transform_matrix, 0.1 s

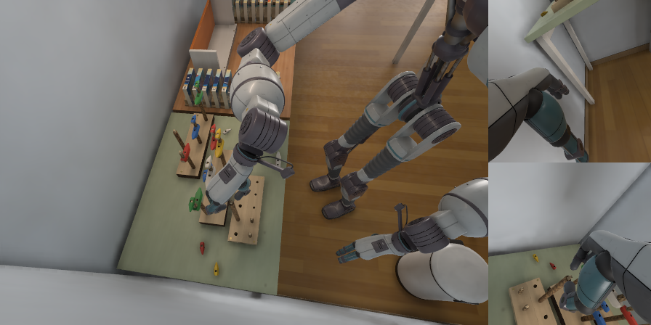R 648 174 977, 6 2 -100, 96 29 6, 15, tips 24 33 133, 26 83 135, 9 54 92. L 249 382 652, 0 0 -100, -100 0 0, 119, tips 21 14 152, 30 -130 154, 6 -130 154. Base. Camera 622 402 1627, -6 -46 -89, -96 28 -8
right matrix: -0.286 0.956 0.056 0.648 0.958 0.286 0.022 0.174 0.005 0.060 -0.998 0.977; gripper: 0.015; thumb: 0.024 0.033 0.133; index: 0.026 0.083 0.135; middle: 0.009 0.054 0.092
left matrix: 0.000 -1.000 0.000 0.249 -1.000 0.000 0.000 0.382 0.000 0.000 -1.000 0.652; gripper: 0.119; thumb: 0.021 0.014 0.152; index: 0.030 -0.130 0.154; middle: 0.006 -0.130 0.154
base: 0.000 0.000 0.000

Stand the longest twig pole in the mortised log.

right matrix: -0.286 0.957 0.056 0.648 0.958 0.285 0.022 0.173 0.005 0.060 -0.998 0.961; gripper: 0.011; thumb: 0.024 0.035 0.133; index: 0.026 0.078 0.135; middle: 0.009 0.054 0.093
left thumb: 0.021 0.013 0.152
